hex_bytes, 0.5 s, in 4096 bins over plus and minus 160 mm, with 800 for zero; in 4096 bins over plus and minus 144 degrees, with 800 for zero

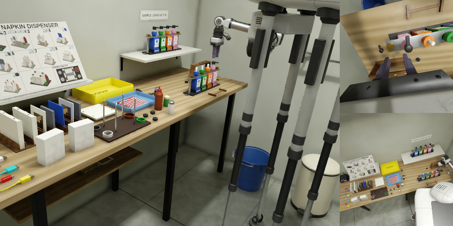R 336 380 2021, 0 100 0, -55 0 -83, 36. Base. Camera 581, 3 38 93, 100 -8 0

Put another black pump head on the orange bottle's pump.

6D63C8B677FF7FC7B1ACB800800800
